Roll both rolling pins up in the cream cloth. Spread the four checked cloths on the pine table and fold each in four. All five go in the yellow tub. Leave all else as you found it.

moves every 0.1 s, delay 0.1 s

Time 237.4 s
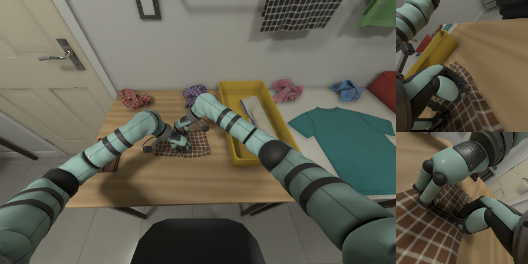C553 R481637346500600500400500501000t514536602i519547604m503548604e553592294 L481637325500600500400500501000t513464602i517452604m503452603e405600279 E500546

Ri500482491m500491496
Lm500509496
Rt504527484i498482491 Lt504473485i499519491
hold
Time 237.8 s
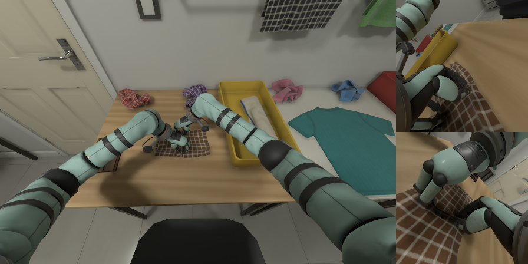C553 R481637346500600500400500501000t513536602i517547604m503547604e553592294 L481637325500600500400500501000t514464603i518453604m504453604e405600279 E500546

hold
Lt503472484m501509496
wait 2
L500501499
R501500499 L500500499
R501499499 L500499499
hold
R501497499i498481491 L500497499
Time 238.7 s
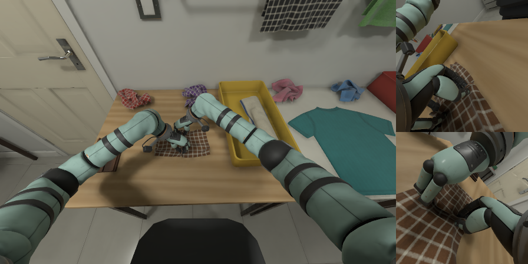C553 R481636345500600499400500501000t514537603i519547604m503547604e553592294 L481637324500600500400500501000t514464603i518453604m503453604e405600278 E500546

R501496499 L500496499i498520490
R500494499m501492496 L501494499
R500492499t504527484m501492496 L501492499m501509495
R501489499 L501490499
